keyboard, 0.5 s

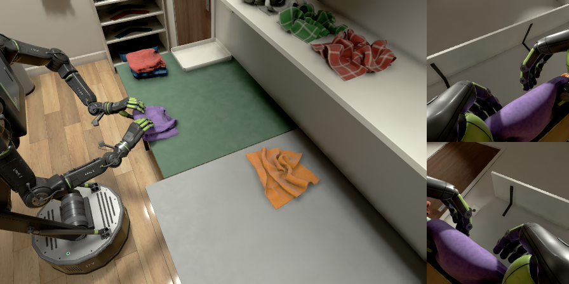R -309 954 908, 49 49 72, 28 -87 40, 42, tips 15 18 124, 21 76 125, 4 75 125, -13 76 122, -28 79 109. L -352 958 998, 86 50 -8, -49 87 5, 42, tips 15 -18 124, 21 -75 125, 4 -75 125, -13 -76 122, -28 -79 109. Base. Camera 1803, 0 76 65, 100 0 0

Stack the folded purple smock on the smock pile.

R> x14 thumb 1 5 0 index 0 -5 0 middle 0 -8 0 ring 0 -8 0 little 0 -7 0 L> x15 thumb 0 -5 0 index 0 8 0 middle 0 8 0 ring 0 10 0 little 0 9 0
